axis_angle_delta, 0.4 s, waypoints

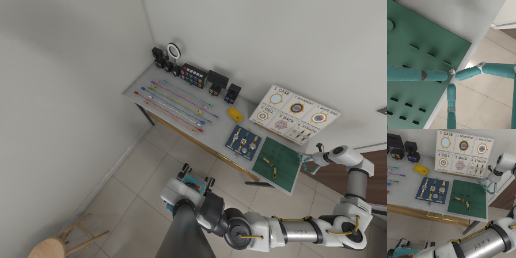R 595 -580 16, 0 0 -100, -11 -99 0, 15, tips 0 -14 167, 12 7 167, -13 7 168. Base. Camera 136 16 952, 31 18 -93, 49 -87 -1

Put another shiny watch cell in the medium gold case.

position: 0.0 0.0 -3.3; rotation: 0.01 0.01 1.00 3.3; gripper: 1.6; thumb: 0.0 0.0 0.0; index: 0.0 0.0 0.0; middle: 0.0 0.0 0.0
base: 0.0 0.0 0.0
